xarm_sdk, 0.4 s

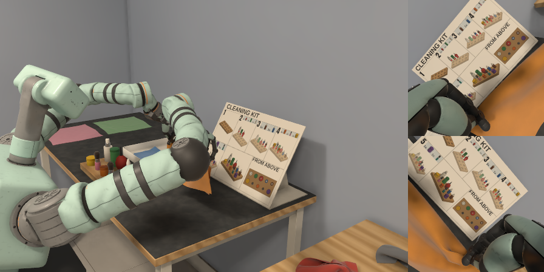R 608 -89 1004, 1 0 -100, 100 1 1, 0, tips 10 41 101, 17 32 101, 3 49 106. L 598 100 1005, 1 0 -100, -100 -1 -1, 0, tips 9 -49 97, 16 -30 100, 4 -58 103. Base. Camera -42 -1032 1461, 54 78 -32, 82 -57 0
right.set_servo_cartesian([608.3, -89.2, 1004.1, 179.5, 0.3, 90.4])
right.set_gripper_position(0)
right.move_thumb(9.9, 41.4, 100.7)
right.move_index(16.8, 31.8, 101.1)
right.move_middle(3.3, 49.0, 105.6)
left.set_servo_cartesian([598.1, 99.7, 1004.9, -179.5, 0.2, -89.4])
left.set_gripper_position(0)
left.move_thumb(9.2, -49.3, 97.4)
left.move_index(16.3, -29.9, 99.9)
left.move_middle(3.7, -57.9, 103.4)
base.move(0.0, 0.0, 0.0)

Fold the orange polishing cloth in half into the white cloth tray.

right.set_servo_cartesian([565.7, -89.3, 995.8, 179.8, 0.2, 90.4])
right.move_thumb(16.8, 61.5, 88.7)
right.move_index(13.9, 18.8, 92.6)
right.move_middle(4.1, 35.9, 99.2)
left.set_servo_cartesian([555.0, 100.1, 996.8, -179.9, 0.1, -89.4])
left.move_thumb(16.4, -62.5, 89.5)
left.move_index(14.7, -18.1, 92.2)
left.move_middle(3.9, -53.8, 101.9)
base.move(0.0, -0.2, 0.0)
